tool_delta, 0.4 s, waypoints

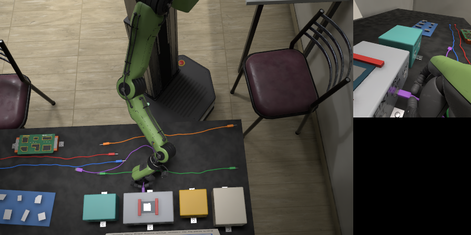R -170 1443 262, 1 89 -46, -100 0 -3, 1, tips 17 34 107, 19 55 108, 7 45 62, -10 43 56. Base. Camera 1471, -2 93 37, 100 2 0

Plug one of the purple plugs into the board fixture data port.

R507499503501500500499t504515491i503487491m500500500r500499500 B500500500
